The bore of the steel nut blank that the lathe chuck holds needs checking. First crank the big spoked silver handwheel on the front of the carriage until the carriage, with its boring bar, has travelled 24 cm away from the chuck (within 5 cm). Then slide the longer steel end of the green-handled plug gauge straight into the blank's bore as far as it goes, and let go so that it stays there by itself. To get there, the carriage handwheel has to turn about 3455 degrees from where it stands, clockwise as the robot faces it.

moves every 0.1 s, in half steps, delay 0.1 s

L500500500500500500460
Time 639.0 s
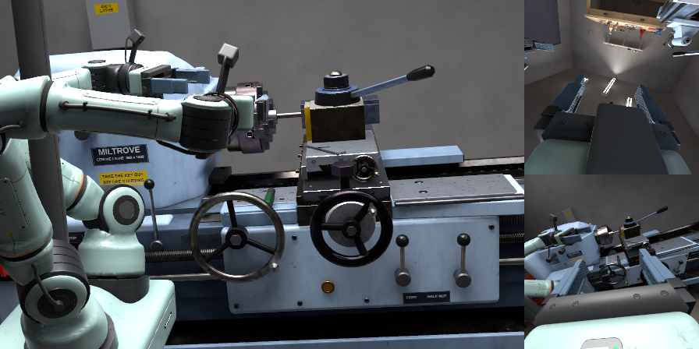C516 R485548537512507599599509488094e403536481 L464548609593507465536498593094e364553571

L502502501501504504460
L506508500501512511469
L510516501503522518500
L515522498506530523500
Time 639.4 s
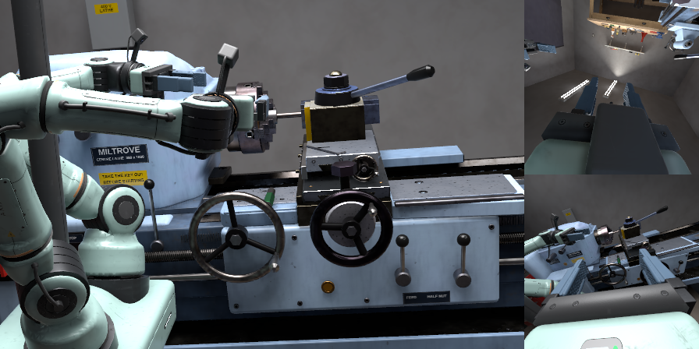C516 R484548537512507599599509488094e403536481 L465549609591511461539499592049e365551572

L518530497508534523500
L518538495510536524500
L519546493511538524500
L521552494514540523500
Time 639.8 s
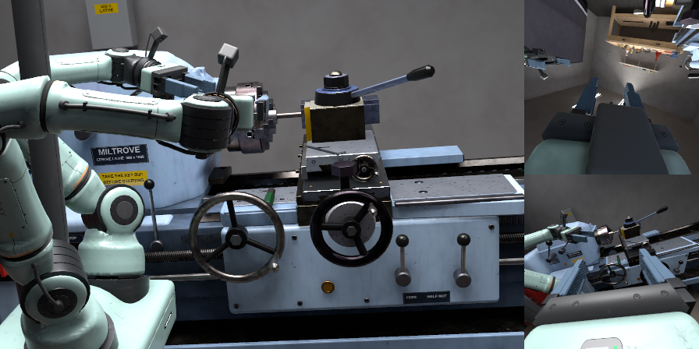C516 R485548537512507599599509488094e403536481 L468555608579525444557502582049e369544585

L521558492515540521500
L523564492518540518500
L524570490520538517500
L524574490521538515500
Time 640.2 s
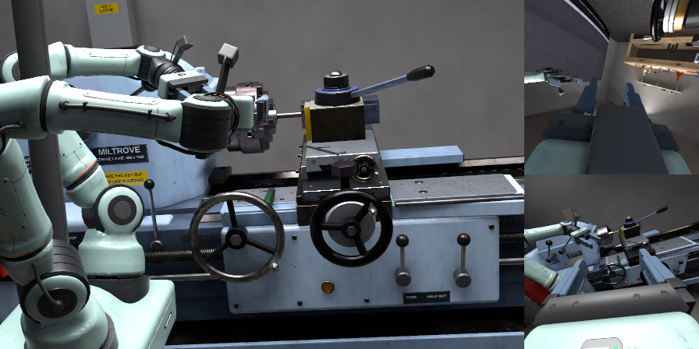C516 R485548537512507599599509488094e403536481 L472565607560540430575503566049e377537599

L524580490524538511500
L525584493526538510500
L525590493529536509500
L527592494529534507500
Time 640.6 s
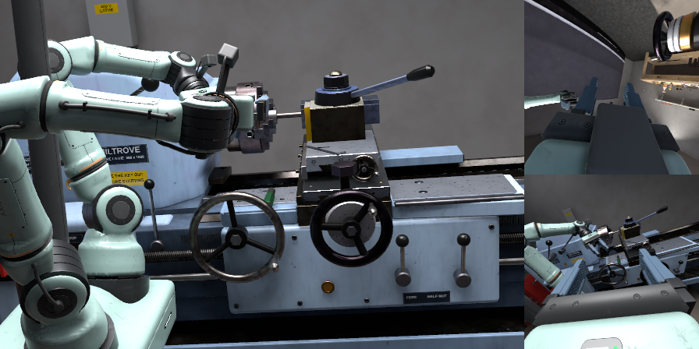C516 R485548537512507599599509488094e403536481 L476579605540554426588501547049e388533609

L526594495532532505500
L526594497534532504500
L525594499537530503500
L525594501537528501500
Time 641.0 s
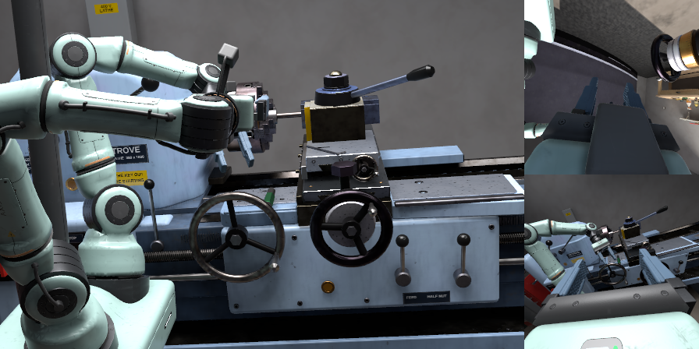C516 R485548537512507599599509488094e403536481 L480593604525567430595497531049e400531617

L522592503539524501500
L522590504542522500500
L520586508542520500500
L520584510542518498500
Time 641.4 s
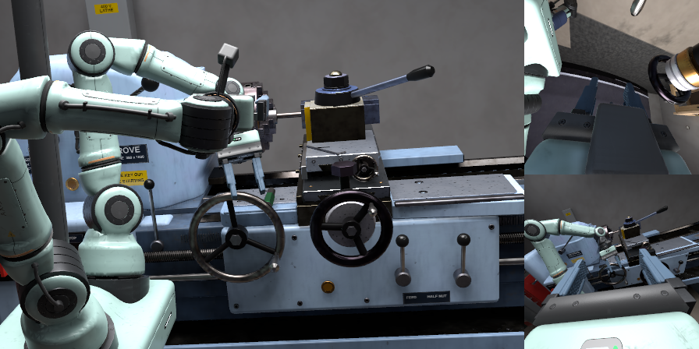C516 R485548537512507599599509488094e403536481 L485612605513584447599492512049e409531621

L519582512544516499500
L517578512546514499500
L517574513546512499500
L516568515546510499500
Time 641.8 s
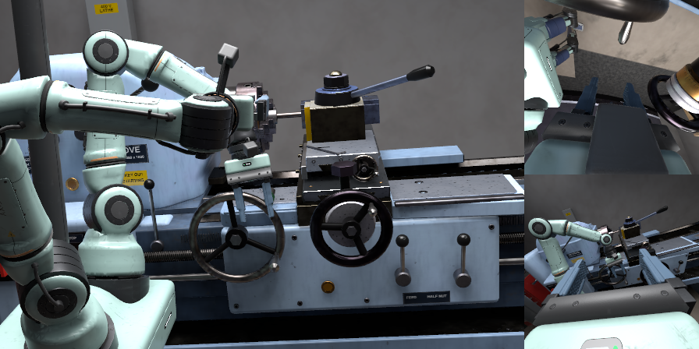C516 R485548537512507599599509488094e403536481 L488626607509595470600491500049e417532624

L516566517546508499500
L513562519546506501500
L511558518546504501500
L511552520546502501500
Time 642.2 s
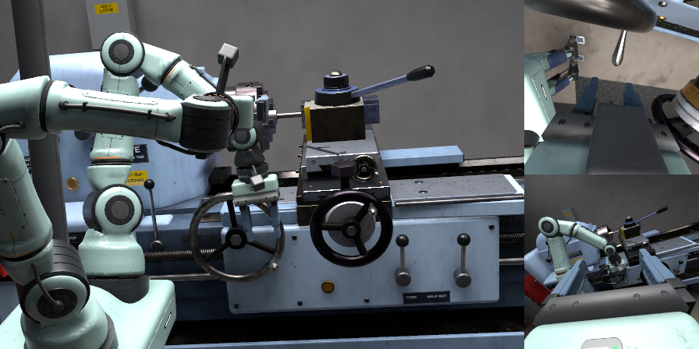C516 R485548537512507599599509488094e403536481 L490638610507600496599492493049e426534626

L511550520548500500500
L510546522548498500500
L512556522542498500500
L515574526529498500500
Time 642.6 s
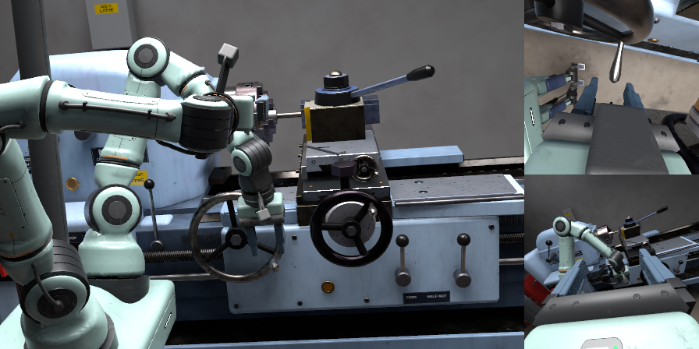C516 R485548537512507599599509488094e403536481 L492646613506597524599496491049e439539630

L512588529516498501500
L512590531e573556522
L507578525
L506564523
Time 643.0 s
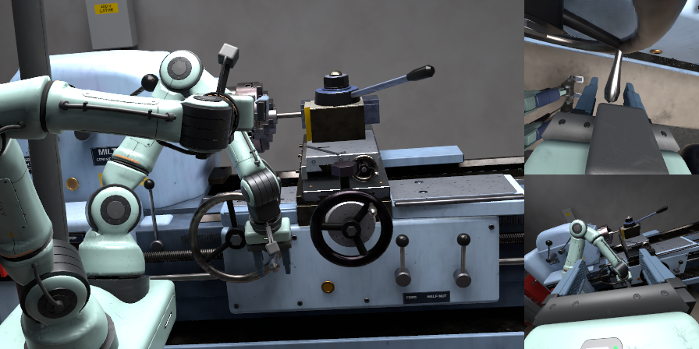C516 R485548537512507599599509488094e403536481 L494661618506594534600497491049e455548632

L504544516
hold
hold
hold
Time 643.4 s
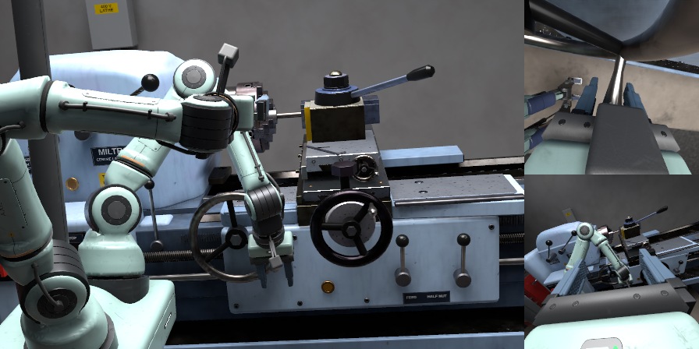C516 R485548537512507599599509488094e403536481 L495668620506594534600497491049e460553634

L498500499500500500496
hold
L500500500501500498496
hold
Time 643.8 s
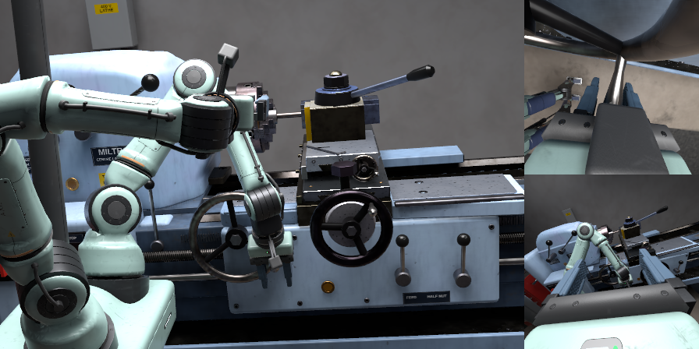C516 R485548537512507599599509488094e403536481 L495668620506594534600497491041e461553634

L496504501500500500496
L476532503500500506500
L450562506502500515496
L417580510503500526500
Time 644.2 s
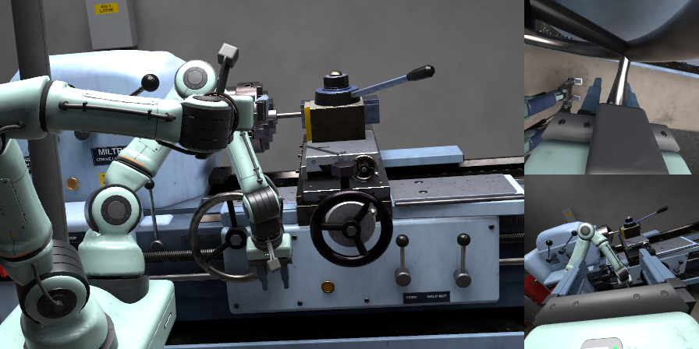C516 R485548537512507599599509488094e403536481 L493671621505594534600498491034e461554634

L385576513504500535496
L372550516504500541500
L373524514503500545496e518532516
L382500510503498547500e508522515
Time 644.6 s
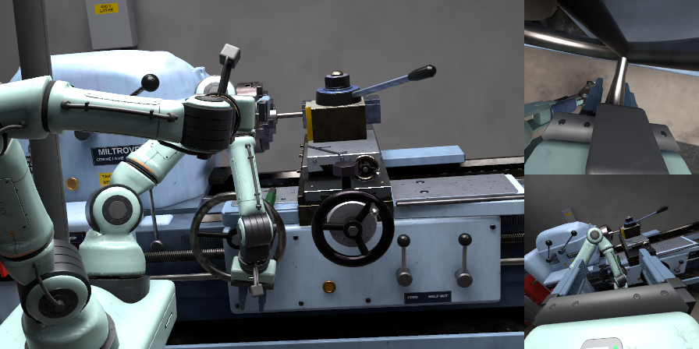C516 R485548537512507599599510488094e403536481 L476683623485592536598519491030e469563636

L393484507504498547496e505514512
L400472507504500547500e502508507
L404460506504500547496e501504504
L410448506504500547500e496498505
